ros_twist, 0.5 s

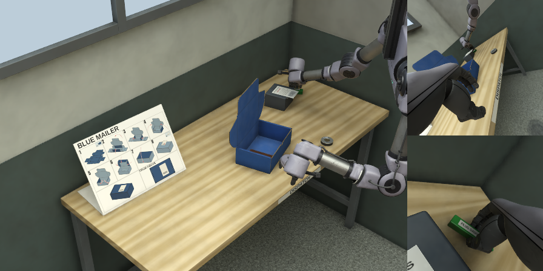R 423 -678 20, 0 -2 -100, -1 -100 2, 20, tips 15 27 125, 22 62 126, 5 62 126, -12 62 122, -31 61 110. L 394 174 131, 7 -24 -97, -5 97 -25, 44, tips 15 -17 124, 23 -76 126, 5 -76 125, -13 -77 121, -34 -77 110. Base. Camera 448 1797 1451, 14 -80 -58, -99 -17 -1

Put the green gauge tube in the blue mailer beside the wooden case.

right_twist: {linear: {x: 0.000, y: 0.000, z: 0.032}, angular: {x: 0.00, y: 0.00, z: 0.00}}
right_gripper: {position: 0.004}
right_thumb: {thumb_x: 0.002, thumb_y: 0.025, thumb_z: -0.009}
right_index: {index_x: -0.001, index_y: -0.012, index_z: -0.005}
right_middle: {middle_x: 0.000, middle_y: -0.006, middle_z: -0.003}
right_ring: {ring_x: 0.000, ring_y: -0.002, ring_z: -0.001}
right_little: {little_x: 0.000, little_y: -0.002, little_z: 0.000}
left_twist: {linear: {x: 0.000, y: 0.000, z: 0.000}, angular: {x: 0.00, y: 0.00, z: 0.00}}
left_gripper: {position: 0.043}
left_thumb: {thumb_x: 0.000, thumb_y: 0.000, thumb_z: 0.000}
left_index: {index_x: 0.000, index_y: 0.000, index_z: 0.000}
left_middle: {middle_x: 0.000, middle_y: 0.000, middle_z: 0.000}
left_ring: {ring_x: 0.000, ring_y: 0.000, ring_z: 0.000}
left_little: {little_x: 0.000, little_y: 0.000, little_z: 0.000}
cmd_vel: {linear: {x: 0.000, y: 0.000}, angular: {z: 0.000}}
